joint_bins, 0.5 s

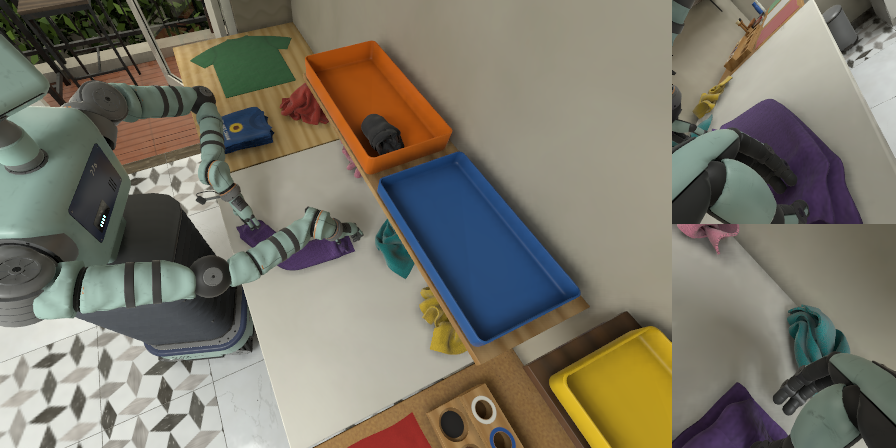R joints 72 8 -51 36 51 -55 47, 676 -7 809, 1 0 -100, 97 23 1, 35, tips 13 14 105, 18 62 105, 3 62 105. L joints 45 53 -70 129 43 -68 66, 363 79 805, 2 -2 -100, -72 69 -2, 17, tips 14 -28 103, 18 -55 104, 4 -59 105. Torso joints 244. Base. Camera 586 -464 1696, 6 50 -86, 100 -10 1

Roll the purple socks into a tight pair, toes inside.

127 134 130 142 129 117 134 104 128 129 128 128 128 128 128 128 128 131 131 130 134 134 123 131 93 128 134 129 128 125 129 128 126 128 128 128 128 128
